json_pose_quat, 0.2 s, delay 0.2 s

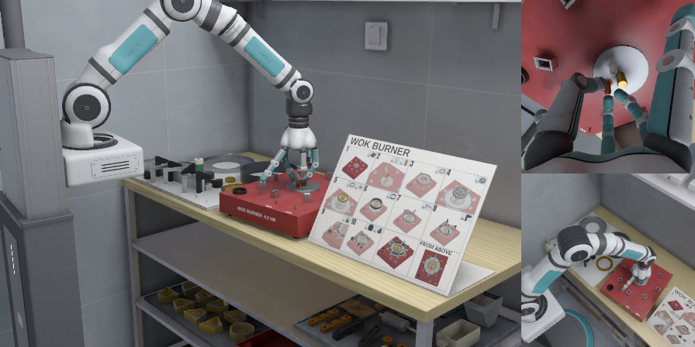R 609 -173 111, 0 0 -100, 27 -96 0, 20, tips 0 -18 147, 108 -35 134, 10 14 146, -11 15 146, -112 -36 130. Base. Camera -443 -1584 626, 53 80 -28, 84 -55 -1
{"arm": {"position": [0.609, -0.173, 0.111], "rotation": [0.002, -0.991, -0.136, -0.001], "gripper": 0.020, "thumb": [0.000, -0.018, 0.147], "index": [0.108, -0.035, 0.134], "middle": [0.010, 0.014, 0.146], "ring": [-0.011, 0.015, 0.146], "little": [-0.112, -0.036, 0.130]}, "base": [0.000, 0.000, 0.000]}

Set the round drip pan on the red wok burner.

{"arm": {"position": [0.610, -0.173, 0.139], "index": [0.113, -0.037, 0.129], "middle": [0.010, 0.015, 0.146], "ring": [-0.010, 0.015, 0.146], "little": [-0.113, -0.037, 0.129]}}
